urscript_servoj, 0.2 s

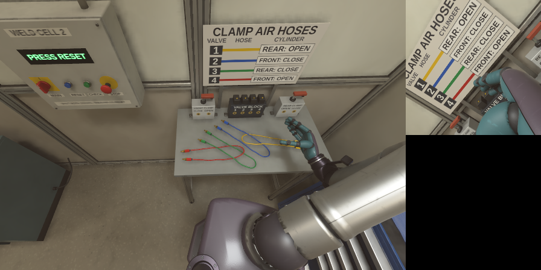R joints 49 52 5 119 -86 -90 99, 451 -54 264, 21 97 7, 98 -22 4, 96, tips 15 -12 123, 21 106 124, 4 106 125, -13 107 122, -28 104 102. Torso joints 797. Base. Camera 9 170 818, 52 14 -84, 25 -97 0
servoj([0.8541, 0.9117, 0.0890, 2.0802, -1.5065, -1.5693, 1.7310])
rq_move(0)
set_thumb([0.015, -0.012, 0.123])
set_index([0.021, 0.106, 0.124])
set_middle([0.004, 0.106, 0.125])
set_ring([-0.013, 0.107, 0.122])
set_little([-0.028, 0.104, 0.102])
set_torso([0.797])
set_base([0.000, 0.000, 0.0000])

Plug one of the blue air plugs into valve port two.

servoj([0.8520, 0.9162, 0.0875, 2.0790, -1.5055, -1.5701, 1.7271])
set_torso([0.770])
set_base([0.000, 0.000, 0.0001])
